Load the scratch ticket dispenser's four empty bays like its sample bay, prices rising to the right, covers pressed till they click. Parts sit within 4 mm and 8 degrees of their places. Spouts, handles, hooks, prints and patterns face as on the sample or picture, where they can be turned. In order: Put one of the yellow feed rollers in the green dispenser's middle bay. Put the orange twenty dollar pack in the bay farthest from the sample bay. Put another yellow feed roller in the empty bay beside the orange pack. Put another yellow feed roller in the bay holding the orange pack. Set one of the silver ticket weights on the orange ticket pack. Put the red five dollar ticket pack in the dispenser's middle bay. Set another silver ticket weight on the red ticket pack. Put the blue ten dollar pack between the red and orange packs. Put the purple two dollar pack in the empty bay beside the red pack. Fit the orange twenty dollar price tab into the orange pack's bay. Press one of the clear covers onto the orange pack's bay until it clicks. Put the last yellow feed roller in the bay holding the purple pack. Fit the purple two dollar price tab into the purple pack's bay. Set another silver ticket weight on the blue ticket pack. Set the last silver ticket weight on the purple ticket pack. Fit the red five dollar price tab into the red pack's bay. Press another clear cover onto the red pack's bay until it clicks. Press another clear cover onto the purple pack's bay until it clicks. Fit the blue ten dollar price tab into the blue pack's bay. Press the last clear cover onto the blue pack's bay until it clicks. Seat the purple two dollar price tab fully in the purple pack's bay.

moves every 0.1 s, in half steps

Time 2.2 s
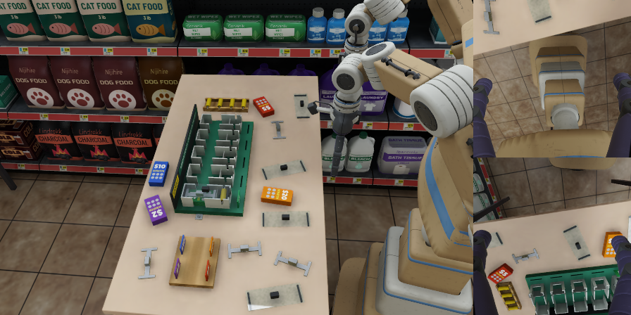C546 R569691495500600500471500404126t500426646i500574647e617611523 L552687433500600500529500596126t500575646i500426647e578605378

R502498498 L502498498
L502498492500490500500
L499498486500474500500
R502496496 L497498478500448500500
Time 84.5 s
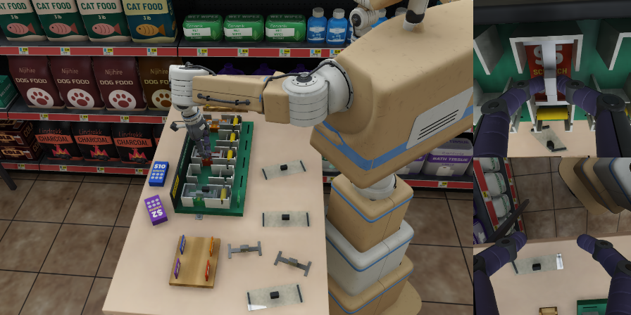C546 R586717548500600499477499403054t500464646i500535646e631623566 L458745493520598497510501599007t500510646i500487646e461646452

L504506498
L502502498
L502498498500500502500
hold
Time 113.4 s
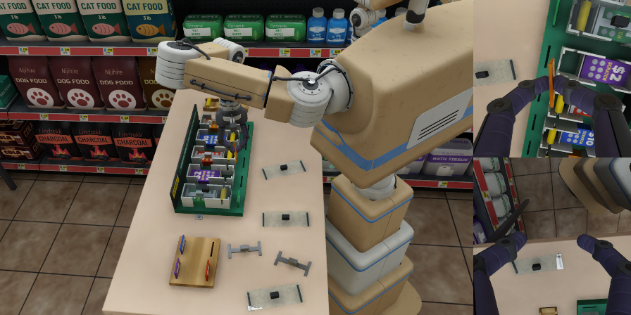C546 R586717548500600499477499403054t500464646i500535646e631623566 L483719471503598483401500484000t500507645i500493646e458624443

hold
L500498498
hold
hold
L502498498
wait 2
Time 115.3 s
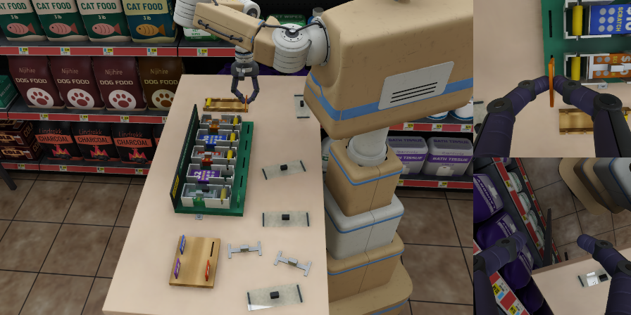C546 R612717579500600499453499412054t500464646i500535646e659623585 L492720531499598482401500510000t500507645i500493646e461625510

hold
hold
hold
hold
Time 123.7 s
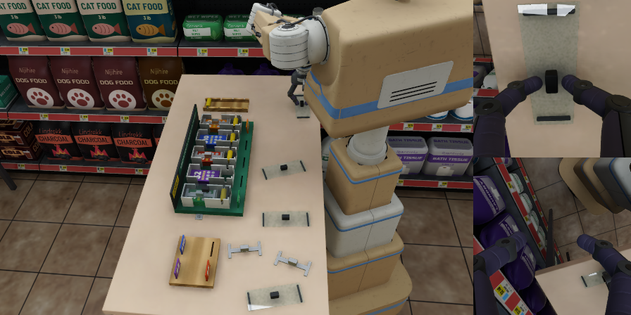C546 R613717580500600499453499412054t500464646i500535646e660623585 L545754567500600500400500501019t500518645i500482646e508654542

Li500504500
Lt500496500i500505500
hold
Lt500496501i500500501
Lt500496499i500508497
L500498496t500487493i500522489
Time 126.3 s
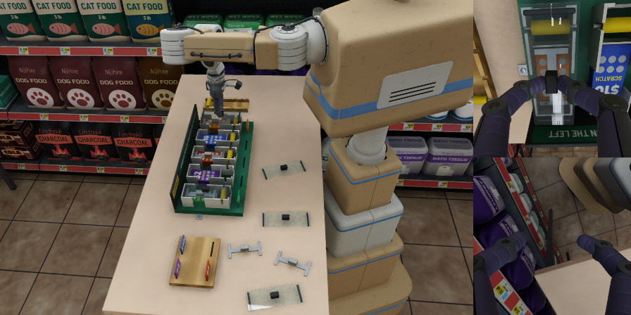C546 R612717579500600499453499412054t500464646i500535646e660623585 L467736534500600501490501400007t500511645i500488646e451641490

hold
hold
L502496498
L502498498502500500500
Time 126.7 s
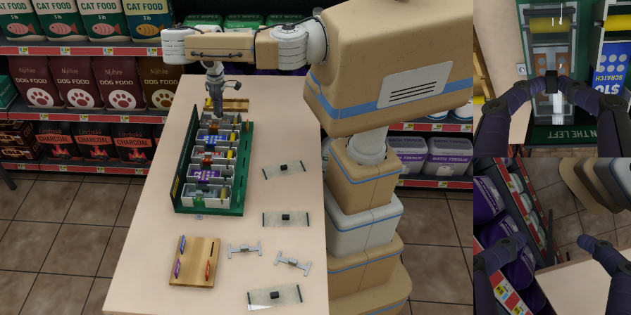C546 R612717579500600499453499412054t500464646i500535646e660623585 L467737534500600500490500400007t500511645i500488646e451641490

L504502500504500500500
L506504500
L504506498
L504508498
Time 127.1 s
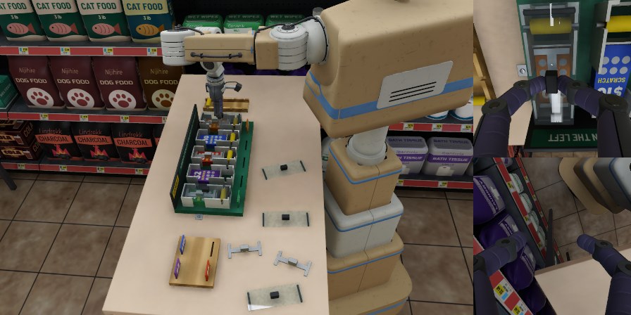C546 R612717579500600499453500412054t500464646i500535646e660623585 L467738534500600502490502400007t500511645i500488646e451641489

L502508498
L502508498
L502508498
L504510498
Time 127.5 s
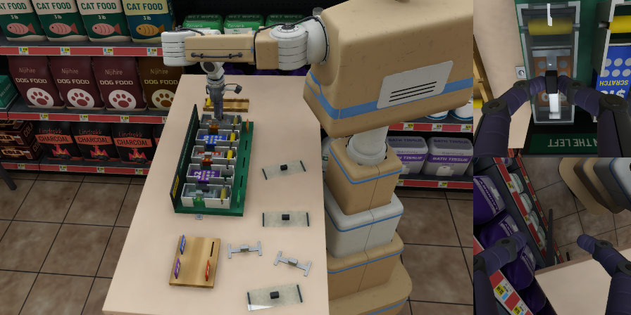C546 R612717579500600499453499412054t500464646i500535646e660623585 L467740534500600502490502400006t500511645i500488646e451642489

L502514498
L502518498
L502522498
L502526498
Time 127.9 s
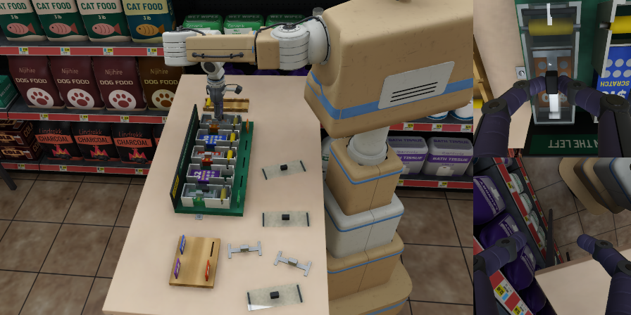C546 R613717579500600499453499412054t500464646i500535646e660623585 L467740534500600502490502401006t500512644i500489645e451643490

L502530498
L500498498
hold
hold
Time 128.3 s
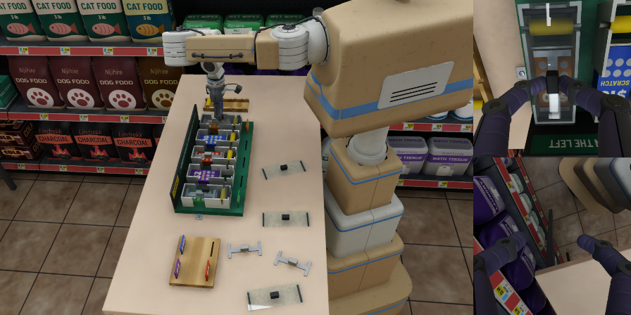C546 R612717580500600499453499412054t500464646i500535646e660623585 L467740534500600501490501401006t500512644i500489645e451643490

hold
hold
hold
L502496498
hold
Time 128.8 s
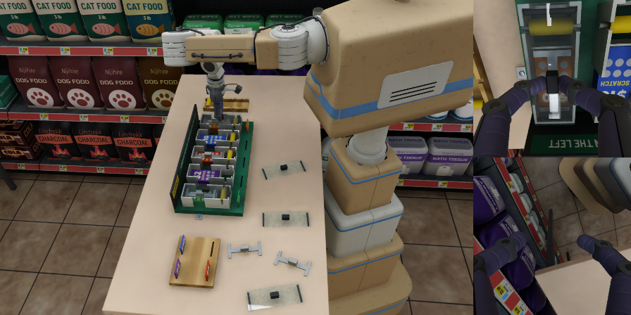C546 R612717580500600499453499412054t500464646i500535646e660623585 L467740534500600502490502401006t500512644i500489645e451643490

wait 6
Lt500481491i500527485
L502498498t500494497i500510496
Lt500501500i500499500
L502500498t500503500i500497500
Lt500505500i500496500
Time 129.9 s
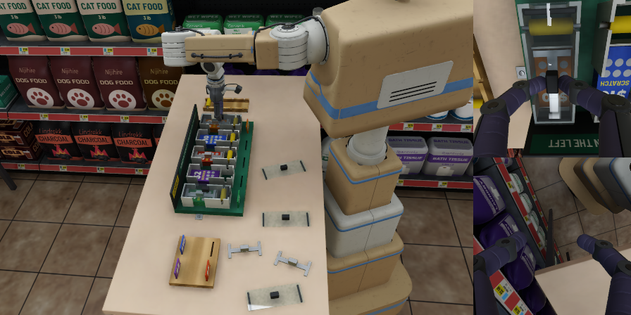C546 R612717579500600499453499412054t500464646i500535646e660623585 L467740534500600502490502400010t500514645i500487646e451643489

Lt500508501i500492501
Lt500510502i500491501
Lt500510502i500490501
Lt500510502i500491501
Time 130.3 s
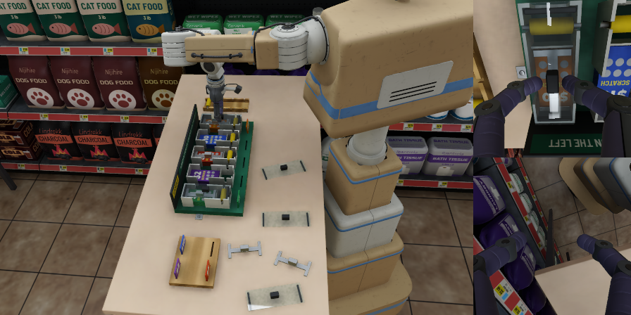C546 R612717580500600499453499412054t500464646i500535646e660623585 L467740534500600502490502400022t500519645i500481646e451643490

L504498496t500509502i500493501
L504496496t500506502i500496501
L504490496t500497500i500507499
L502480500t500488497i500519494
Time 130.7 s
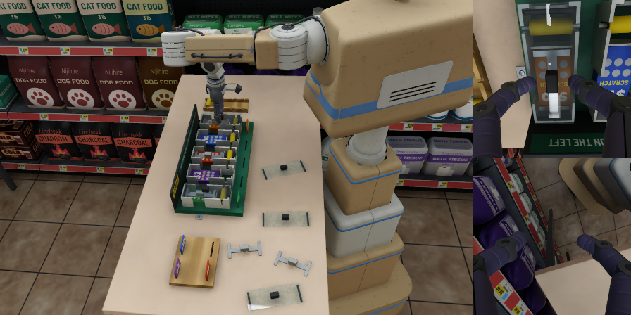C546 R612717579500600499453499412054t500464646i500535646e660623585 L467739534500600502490502400033t500525646i500476647e451642489

L495462520500502500500t500479492i500529488
L486454543500512502500t500483494i500524490
L480468565500544504500t500508503i500489505
L476494575498576506500
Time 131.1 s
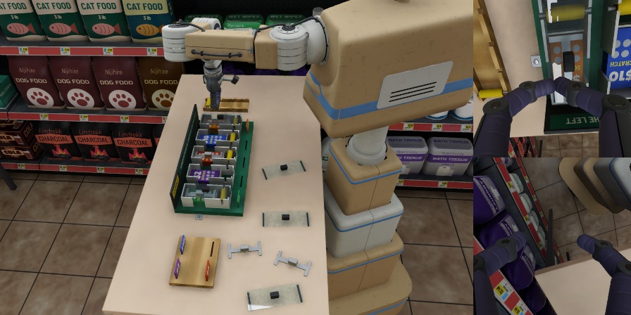C546 R612716579500600499453500412054t500464646i500535646e660623585 L464733542499600502478502403000t500510642i500496640e452640494

L476508573496596508500
L478514563496600508500e532498570
L481514557496600508500e534498568
L481516555496600508500e538500568
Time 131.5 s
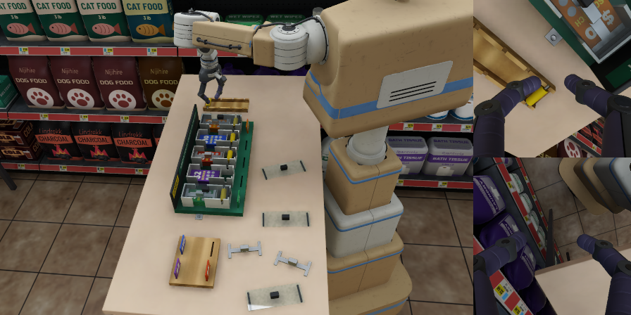C546 R612717580500600499453500412054t500464646i500535646e660623585 L460736555496600501426498433025t500521646i500480647e458639509

L483518555496594508500i500499500e542506566
L481520557494590508500e552512569
L483518549494570506500e554514561
L486514541496550504500e549520549
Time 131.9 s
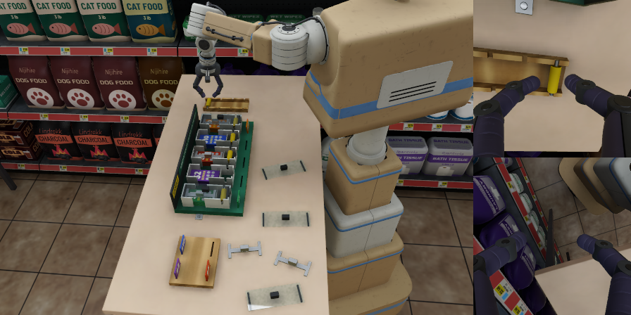C546 R612716580500600499453500412054t500464646i500535646e660623585 L455740566492600500401492491026t500522646i500479647e468641521

L495506520500524502500e527512524
Le511506511
hold
hold
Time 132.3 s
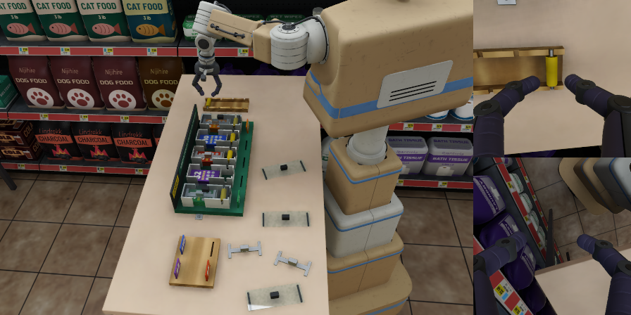C546 R612717579500600499453500412054t500464646i500535646e660623585 L454742571491600501401491507026t500522646i500479647e470642524

hold
hold
L504496498
L506496496
L506494496
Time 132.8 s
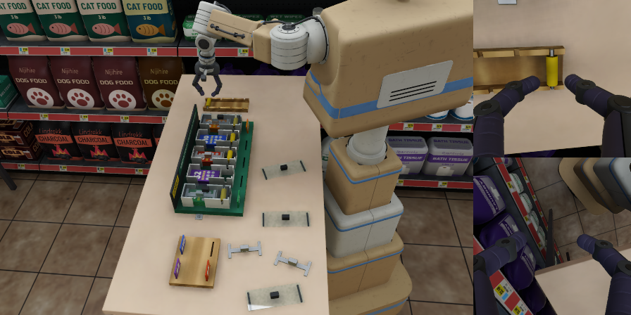C546 R612717580500600499453499412054t500464646i500535646e660623585 L454742571491600501401491507026t500522646i500479647e470642524

hold
L504496498
hold
L502504500500502500500
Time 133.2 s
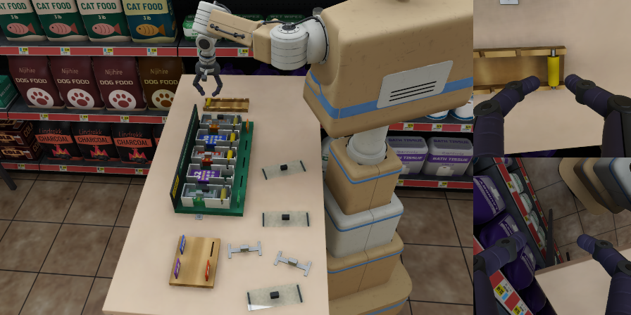C546 R612717580500600499453499412054t500464646i500535646e660623585 L454742571491600501401491507026t500522646i500479647e470642524

L496520508500504500500
L495536512498504500500
L496546508
L500544504500502502500
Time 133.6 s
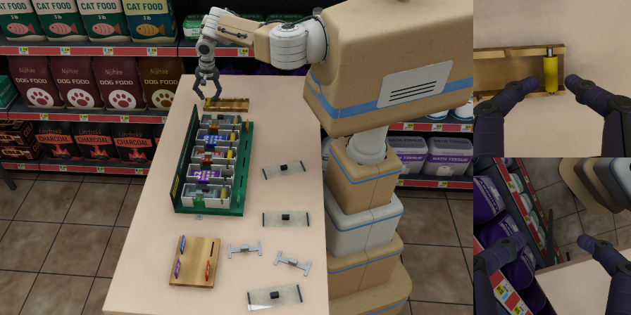C546 R612717580500600499453499412054t500464646i500535646e660623585 L453750573492600500401492509026t500522646i500479647e477649528

L502536498
L504526496
L502510496
hold
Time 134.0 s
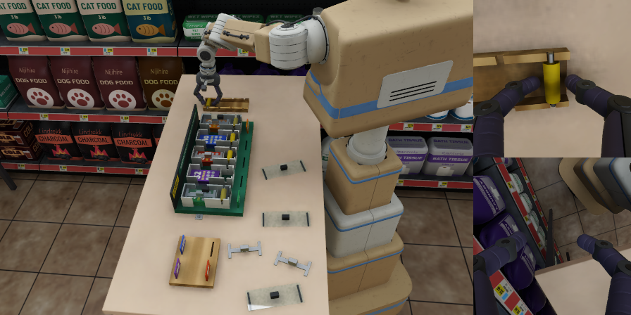C546 R612717579500600499453499412054t500464646i500535646e660623585 L453755574491600501401491510026t500522646i500479647e481655530

hold
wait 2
L504496494
L504496492
hold
